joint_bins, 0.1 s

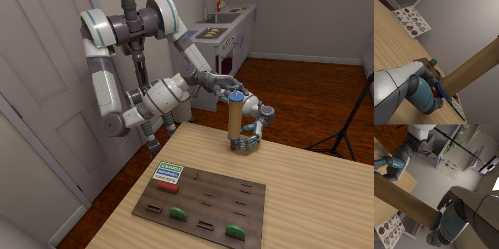R joints 52 17 -62 116 -24 -61 -29, 693 129 319, 96 -27 -3, 27 96 0, 49, tips 21 10 154, 21 105 154, 9 54 92. L joints 35 19 -7 65 105 -76 -4, 702 137 68, -37 -92 -11, -93 37 0, 23, tips 23 -36 153, 30 -80 155, 7 -80 155. Torso joints 553. Base. Camera 1195 -381 773, -68 36 -64, 55 83 -11

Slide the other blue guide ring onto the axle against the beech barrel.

127 127 127 131 127 125 127 106 128 128 128 128 128 128 128 128 128 128 128 128 128 128 128 128 18 128 128 128 128 128 128 128 128 128 128 128 128 128
